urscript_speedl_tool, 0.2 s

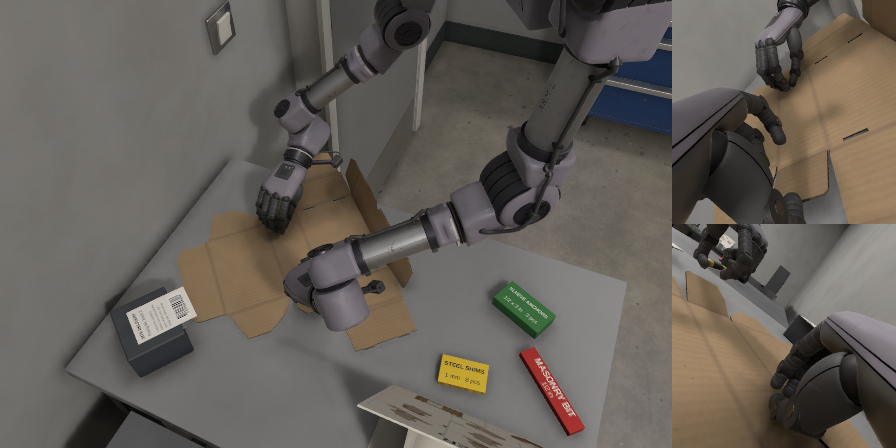R -169 995 792, -21 86 -46, -36 -51 -78, 5, tips 16 40 121, 22 60 125, 5 60 126, -12 61 122, -31 62 110. L -91 968 593, -9 98 15, 52 17 -83, 30, tips 15 -15 109, 24 -77 109, 5 -43 75, -11 -40 66, -27 -38 59. Base. Camera 1012, -4 78 62, 100 5 0

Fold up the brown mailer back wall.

speedl(in_tool([0.000, 0.000, 0.000, 0.00, 0.00, 0.00]), a=5) # right
rq_move(132) # right
set_thumb([0.006, 0.000, 0.000]) # right
set_index([0.000, 0.000, 0.000]) # right
set_middle([0.000, 0.000, 0.000]) # right
set_ring([0.000, 0.000, 0.000]) # right
set_little([0.000, 0.000, 0.000]) # right
speedl(in_tool([0.000, 0.000, 0.000, 0.00, 0.00, 0.00]), a=5) # left
rq_move(176) # left
set_thumb([0.000, 0.000, 0.000]) # left
set_index([0.000, 0.000, 0.000]) # left
set_middle([0.000, 0.000, 0.000]) # left
set_ring([0.000, 0.000, 0.000]) # left
set_little([0.000, 0.000, 0.000]) # left
set_base([0.000, 0.000, 0.00])
